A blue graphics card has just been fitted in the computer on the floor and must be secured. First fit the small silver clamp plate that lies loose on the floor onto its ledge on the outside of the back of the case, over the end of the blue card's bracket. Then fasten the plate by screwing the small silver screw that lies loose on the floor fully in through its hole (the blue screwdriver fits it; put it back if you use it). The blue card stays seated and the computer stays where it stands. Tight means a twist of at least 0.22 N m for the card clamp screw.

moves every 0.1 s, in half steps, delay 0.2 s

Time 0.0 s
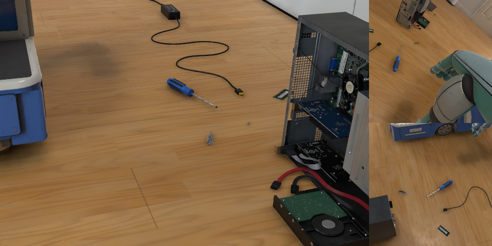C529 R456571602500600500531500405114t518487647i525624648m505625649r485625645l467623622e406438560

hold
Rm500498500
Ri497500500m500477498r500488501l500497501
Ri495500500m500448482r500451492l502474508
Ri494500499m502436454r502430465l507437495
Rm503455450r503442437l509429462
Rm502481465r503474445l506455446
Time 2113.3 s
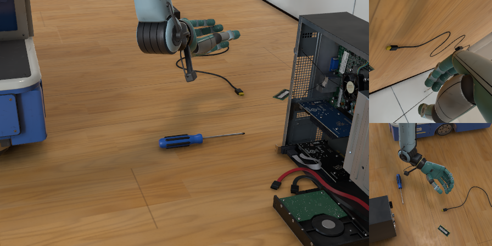C529 R532604547589497545463555575036t518529648i525583649m505583649r485583645l467585630e460481495

R558480395467540512500
R551480391467540515500
R544480386466540517500
R535482386468540518500
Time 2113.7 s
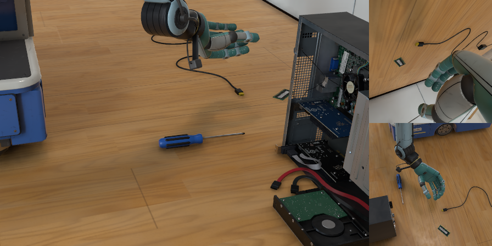C529 R542601531596508527475566571036t518529648i525583649m505583649r485583645l467585630e464469493

R524482385470540522500
R511486382471538524500
R500488385472538530500
R490490386474536531500
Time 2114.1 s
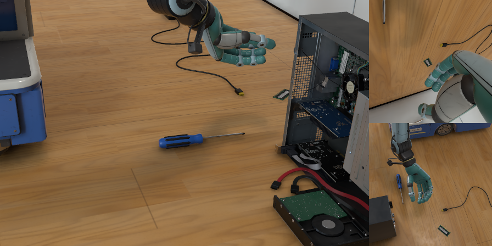C529 R547600515598518508481574564036t518529648i525583649m505583649r485583645l467585630e465461491

R479494393476536535500
R471496398480536537500
R464500402481536538500
R455504409485536540500
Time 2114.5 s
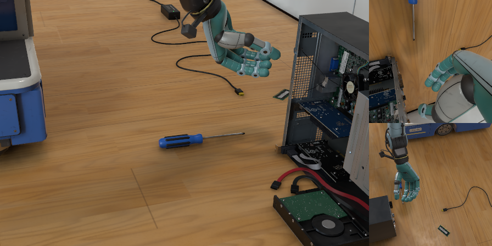C529 R545599495592535484479580557036t518529648i525583649m505583649r485583645l467585630e467449487

R447508418488534542500
R437512426492532544500
R433514437496532545500
R428516446500532545500
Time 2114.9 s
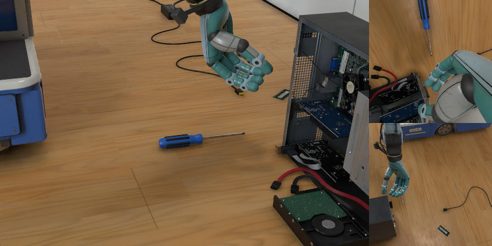C529 R537601481579551466472579555036t518529648i525583649m505583649r485583645l467585630e468443484

R424520460505530545500e494496480
R421524472509528546500e471512478
R421526487514526546500e466522479
R423526499518526544500
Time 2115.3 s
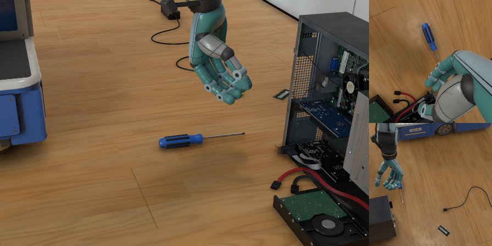C529 R525605473559568456464571560036t518529648i525583649m505583649r485583645l467585630e468441481

R424528512523526542500
R431526524527526540500
R436528531531524538500
R444526541535522535500
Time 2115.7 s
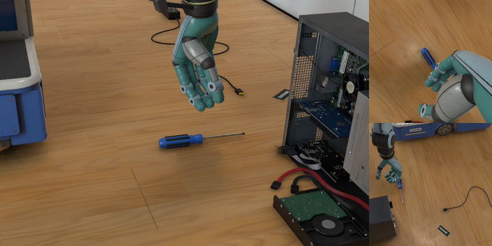C529 R512609474536583457458555572036t518529648i525583649m505583649r485583645l467585630e465445478

R452524548537522532500
R459522555539522529500
R468520560541522525500
R478516562545522523500
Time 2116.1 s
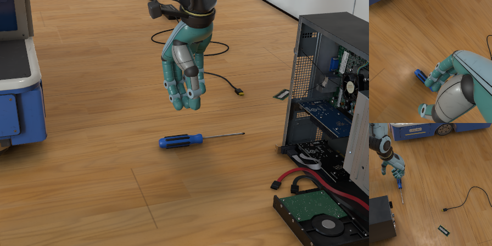C529 R503614481516594470460534585036t518529648i525583649m505583649r485583645l467585630e464451475

R490510566548522518500
R498506564545520514500
R501504548534516509500
R502502527
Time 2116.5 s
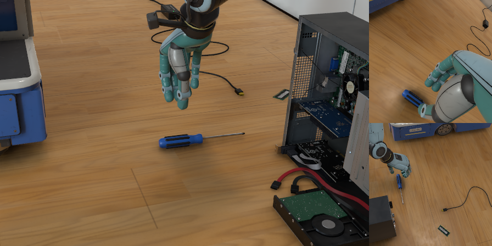C529 R500616491503600491467509594036t518529648i525583649m505583649r485583645l467585630e464459472

R503502511511504502500
R500500504
hold
hold
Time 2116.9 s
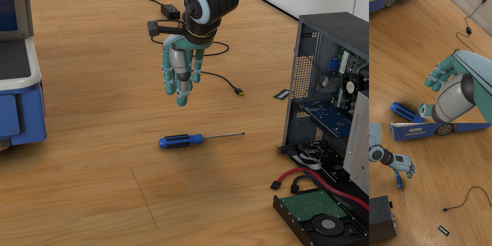C529 R500616495500600500471500596036t518529648i525583649m505583649r485583645l467585630e463462470

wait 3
R497502501
hold
hold
R502522492500502500500
R505544484500504500500
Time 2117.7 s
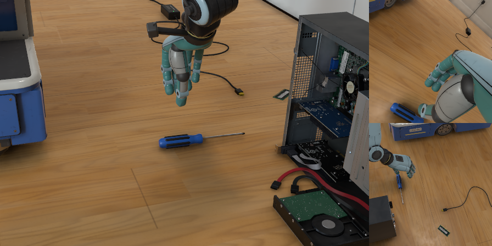C529 R499616495500600500471500596036t518529648i525583649m505583649r485583645l467585630e463462470

R506564478500506500500
R507572476500506500500
R509574475500508500500
R507572474
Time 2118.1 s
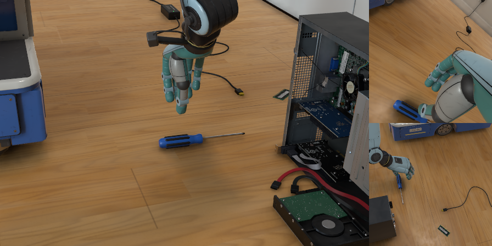C529 R500623493500600500473500596036t518529648i525583649m505583649r485583645l467585630e462471468

R504554482
R502530489499502497500
hold
hold
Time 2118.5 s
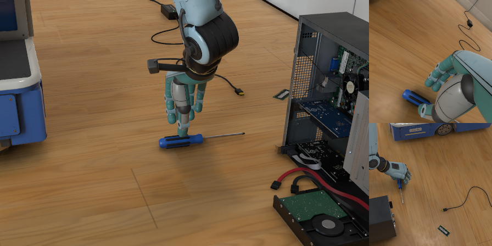C529 R501633490499600501476499597036t518529648i525583649m505583649r485583645l467585630e461481466

hold
hold
R500518500500502500500t500503500i500499500m500499500r500498500l500498500
R502536501t501507498i499497499m500498499
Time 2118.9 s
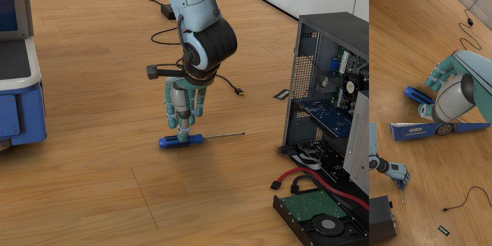C529 R501634489500600500476500597036t518529648i525583649m505583649r485583645l467585630e461481466

R500542500t500502500i500498500m500498500l500499500
R500536500i500498500l500499500
R501524498
R500514500
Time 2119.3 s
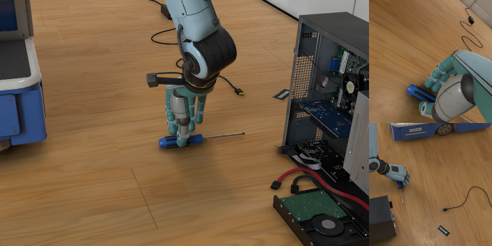C529 R501639490500600500477500597031t518532648i525581649m505581649r485581645l467584630e459487466

hold
hold
hold
hold
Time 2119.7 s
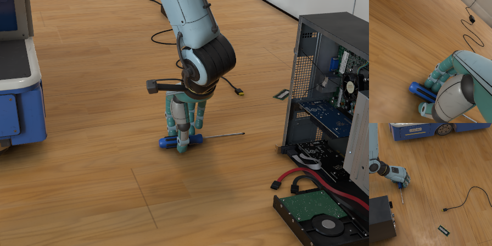C529 R501641490500600500477500597031t518531648i525580649m505581649r485581645l467583630e459489466

hold
Rt500504500i500497500m500496500r500496500l500497500
R500498500t500504499i500498500m500499500
Rt501511497i500495499m500497499
Rt501517495i499492498m500495498l500499500
Rt501513497m500495499r500495500l500495500
Rt501513497i500491498m500495499
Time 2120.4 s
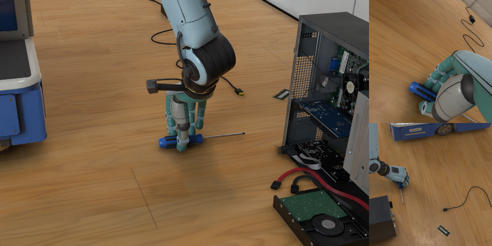C529 R501641490500600500477500597024t518537647i525578649m505579649r485578645l467580630e459489466

Rt501512497
Rt501511497i500493498r501498499
Rt500508498i499495499m500497499
Rt500506499i499496499m500498499
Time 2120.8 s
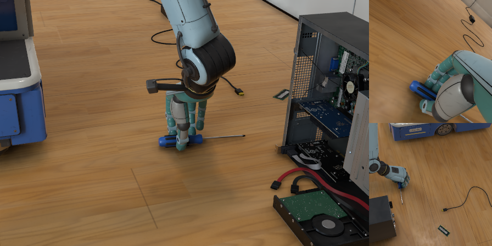C529 R501641490500600500477500597022t518537647i525577649m505578649r485574645l467575630e459489466

Rt499504499i500497499m500499499r500501500
Rt499503499i500498499
Rt499502500i500499500r499502501
Rt500506499i500497500r499500500
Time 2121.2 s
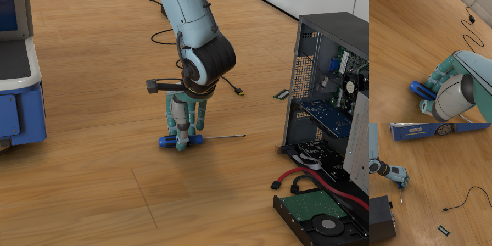C529 R501641490500600500477500597023t518536648i525577649m505578649r485574644l467575630e459489466

Rt501512497i500493499m500497500r500499500
Rt501516495i500491497m500496499r501497499
Rt501513496i500493498r501498499
Rt500512497i500493498m500495499l500498500
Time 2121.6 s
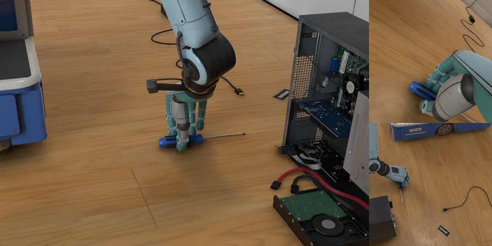C529 R501641490500600500477500597022t518537648i525577649m505578649r485574645l467575630e459489466

Rt500511497
Rt500510497m500496499r499500500
Rt500509498
Rt500508498i500495499m500497499r500501500
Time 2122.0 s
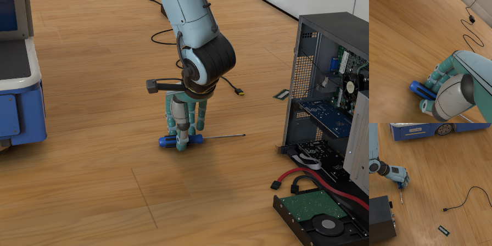C529 R501641490500600500477500597022t518537648i525576649m505577649r486573644l467574630e459489466

hold
Rt500507498m500498499
Rt500512497i499493498m501497499
Rt501519494i499490497m501495498r500499500
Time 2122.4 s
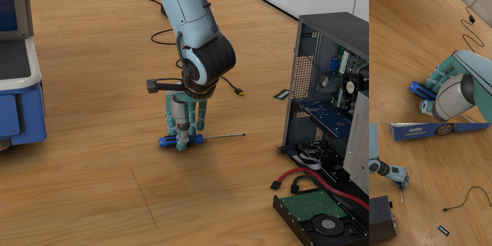C529 R501641490500600500477500597022t518536648i525576649m504577649r485574644l467573630e459489466

Rt501521493i499489497m500494498
hold
Rr500498500
Ri500488497
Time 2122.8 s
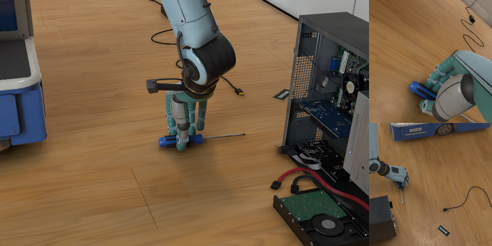C529 R501641490500600500477500597021t518538647i525576649m505577649r485574644l467573630e459489466

hold
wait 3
Ri499488496m501493498r500498499
hold
hold
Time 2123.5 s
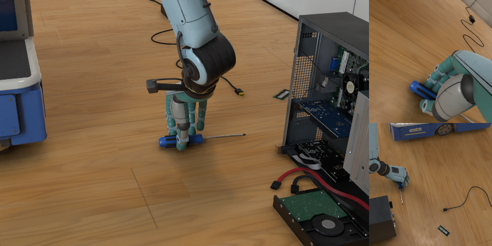C529 R501641490500600500477500597021t518538647i525576649m504577649r485573645l467573630e459489466

Rm500494498
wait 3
R500492500
R500484500
R500472500
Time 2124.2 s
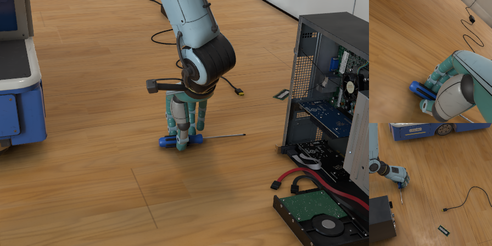C529 R501641490500600500477500597021t518538648i525576649m505576649r485573644l467573630e459489466

R500464500
R498460499
R500462500
R500474500
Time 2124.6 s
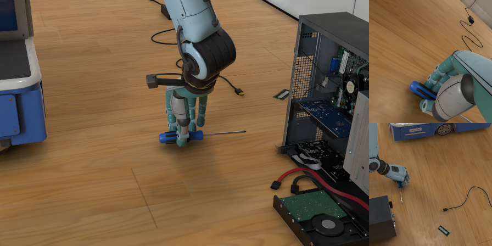C529 R501637490501600500477500597021t518538648i525576649m505576649r485573644l467573630e460483466

hold
hold
hold
hold
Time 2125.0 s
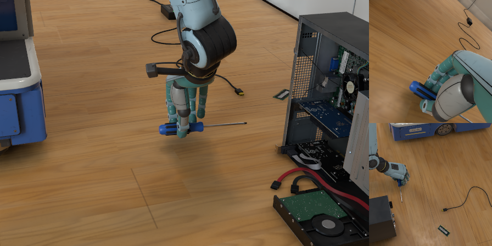C529 R501633490500600500477500597021t518538648i525576649m505576649r485573644l467573630e461480466

hold
R511488493489496495500
R521478485476492490500
R530468481466488486500
R529466480459488486500
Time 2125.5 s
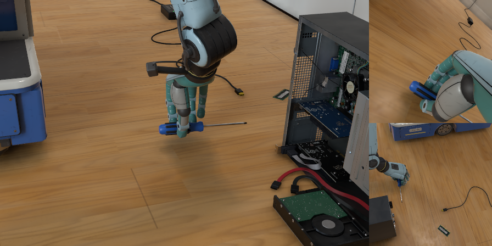C529 R503632488502600496475504597021t518538648i525576649m505576649r485573644l467573630e461478467

R526472485457490485500
R521476489456494487500
R516482493456496487500
R514486497456498487500
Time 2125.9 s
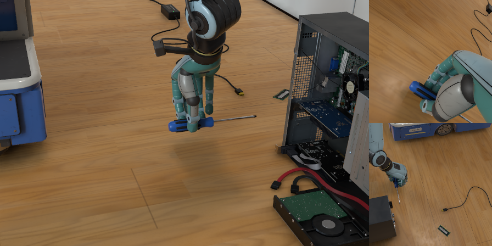C529 R507627485511596475471527592021t518538648i525576649m505576649r485573644l467573630e464467473

R514486497455500486500
R511488497455500486500
R513488498457500485500
R512490500459500486500
